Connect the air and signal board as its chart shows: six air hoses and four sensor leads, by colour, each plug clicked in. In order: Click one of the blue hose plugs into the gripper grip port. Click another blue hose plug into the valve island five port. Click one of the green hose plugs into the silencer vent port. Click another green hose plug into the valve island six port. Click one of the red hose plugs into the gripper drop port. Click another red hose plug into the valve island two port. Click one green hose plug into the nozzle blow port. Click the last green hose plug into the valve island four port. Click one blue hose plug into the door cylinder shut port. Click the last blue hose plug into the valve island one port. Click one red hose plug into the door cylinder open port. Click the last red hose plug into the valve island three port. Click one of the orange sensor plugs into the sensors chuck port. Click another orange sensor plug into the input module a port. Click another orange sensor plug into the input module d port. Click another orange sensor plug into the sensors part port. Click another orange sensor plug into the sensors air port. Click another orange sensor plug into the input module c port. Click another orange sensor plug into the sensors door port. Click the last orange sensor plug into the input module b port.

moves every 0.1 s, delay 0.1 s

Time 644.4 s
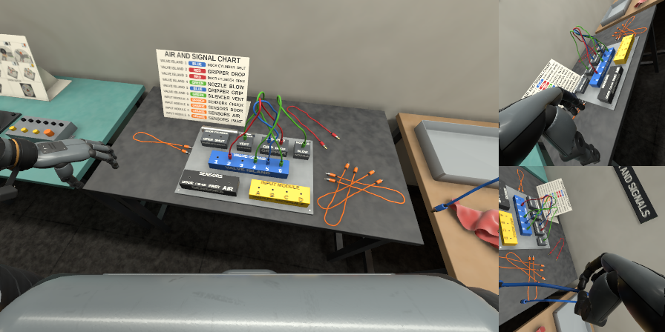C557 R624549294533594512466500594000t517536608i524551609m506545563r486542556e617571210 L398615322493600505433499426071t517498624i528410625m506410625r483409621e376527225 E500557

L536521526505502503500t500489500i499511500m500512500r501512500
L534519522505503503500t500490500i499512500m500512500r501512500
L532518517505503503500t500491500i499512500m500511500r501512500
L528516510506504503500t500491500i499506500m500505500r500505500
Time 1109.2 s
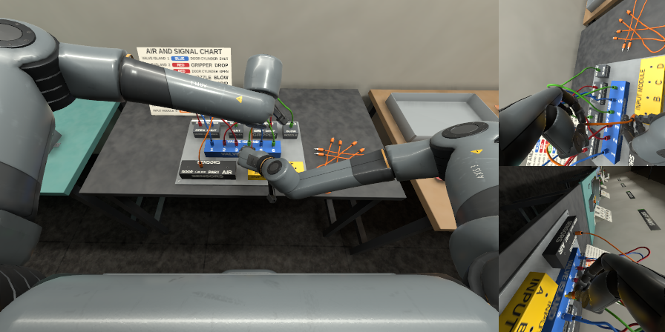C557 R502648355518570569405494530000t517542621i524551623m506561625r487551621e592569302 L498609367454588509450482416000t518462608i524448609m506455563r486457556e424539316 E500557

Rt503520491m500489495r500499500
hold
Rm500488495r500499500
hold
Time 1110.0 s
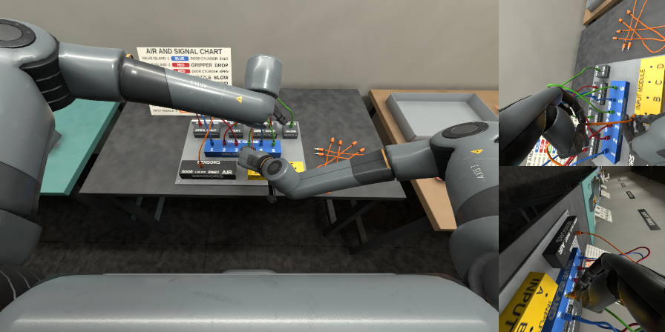C557 R502648355518570569405494530000t517542622i524550623m506560626r487550621e592569302 L498609367454588509450482416000t518462608i524448609m506455563r486457556e424539316 E500557

Rt500484502i501512500m500509499r498517500
Rt500482502i502517501
Rm500507500r499508499
Rt500494500m500502500
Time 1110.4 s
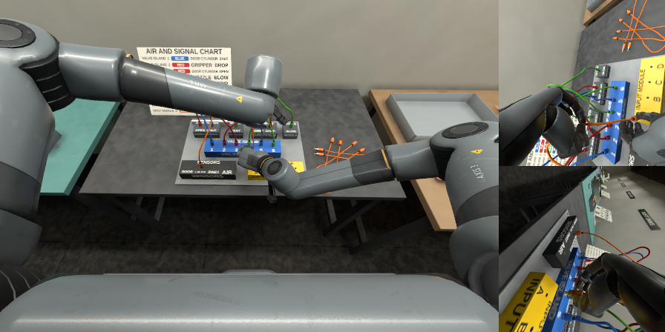C557 R502648355518570569405494530018t517530623i525562624m506567625r486566621e592569302 L498609367454588509450482416000t518462608i524448609m506455563r486457556e424539316 E500557

Rt500499500
hold
hold
hold
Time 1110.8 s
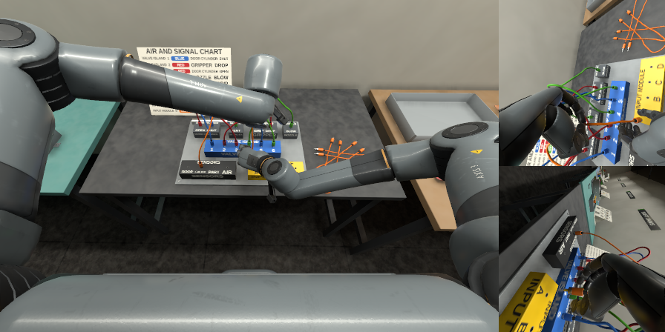C557 R502648355518570569405494530028t517524623i526569624m506569625r485569621e592569302 L498609367454588509450482416000t518462608i524448609m506455563r486457556e424538316 E500557

hold
R500499499
R499496495
R498493492
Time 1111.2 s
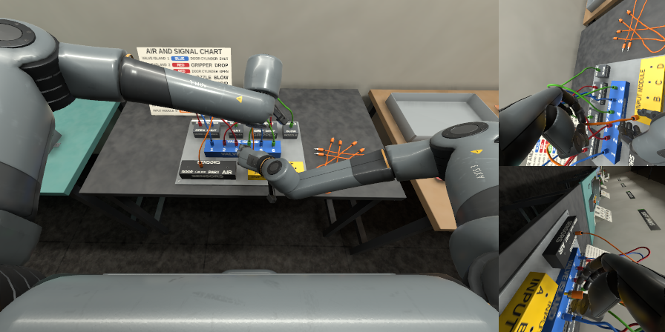C557 R502648355517570569405494530028t517524624i526569624m506569625r485569621e592569302 L498609367454588509450482416000t518462608i524448609m506455563r486457556e424538316 E500557

R498491491
R498491492
R498493493
R499495495
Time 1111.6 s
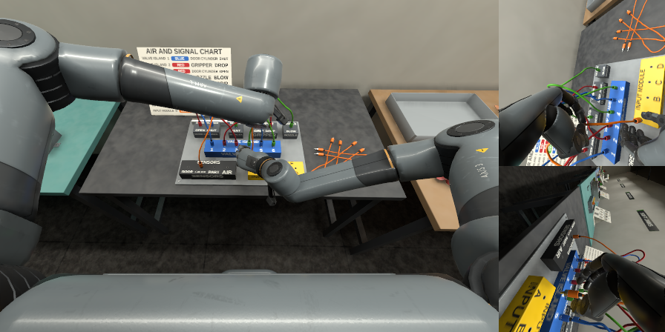C557 R501645352517570569405494530028t517524624i526569624m506569625r485569621e593568302 L498609367454588509450482416000t518462608i524448609m506455563r486457556e424539316 E500557

hold
R500499500
hold
hold
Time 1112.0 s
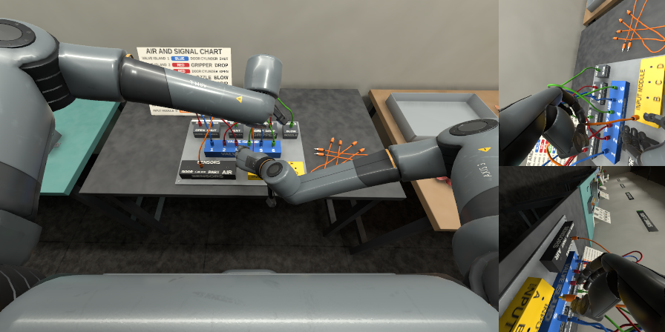C557 R501644350518570569405494530028t517524624i526569624m506569625r485569621e594567301 L498609367454588509450482416000t518462608i524448609m506455563r486457556e424539316 E500557

hold
hold
hold
hold
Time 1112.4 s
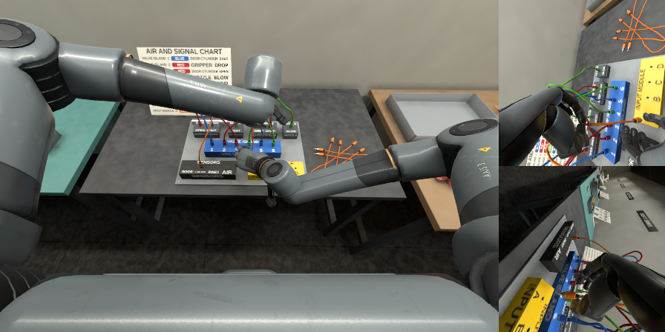C557 R501644350518570569405494530028t517524624i526569624m506569625r485569621e594567301 L498609367454588509450482416000t518462608i524448609m506455563r486457556e424539316 E500557

hold
hold
hold
hold
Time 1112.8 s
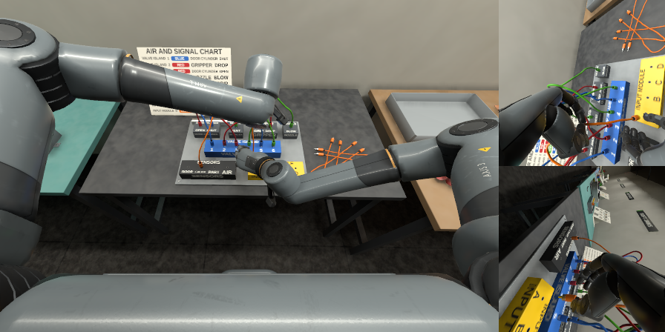C557 R501644350518570569405494530028t517524624i526569624m506569625r485569621e594567301 L498609367454588509450482416000t518462608i524448609m506455563r486457556e424539316 E500557

hold
hold
hold
hold
